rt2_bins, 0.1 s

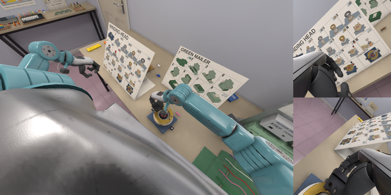R 335 164 122, -6 -7 -100, 22 97 -8, 35, tips 15 22 124, 23 72 125, 6 72 125. L 223 549 221, 0 0 -100, -100 0 0, 7, tips 18 -31 106, 18 -63 108, 6 -44 74. Base. Head 39 58. Camera 93 43 640, 41 33 -85, 63 -78 0

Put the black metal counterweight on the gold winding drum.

0 128 128 127 128 128 128 201 128 128 128 128 128 128 128 128 128 128 128 128 128 128 128 234 128 128 128 128 128 128 128 128 128 128 128 128 128 128
